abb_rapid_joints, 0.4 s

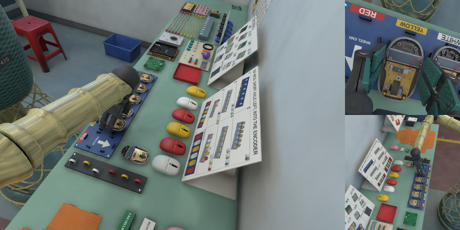R joints 98 30 74 113 110 79 -101, 565 4 52, -31 1 -95, 3 100 0, 63. Torso joints 578. Camera 837 -395 632, -7 66 -75, 96 25 13
MoveAbsJ [98.1,30.5,74.3,113.3,110.4,79.4,-100.5], vmax, fine, tool0;
g_MoveTo 62.9;
Set_torso [578.4];

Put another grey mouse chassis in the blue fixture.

MoveAbsJ [98.2,30.7,74.1,114.8,110.0,78.6,-99.1], vmax, fine, tool0;
g_MoveTo 57.1;
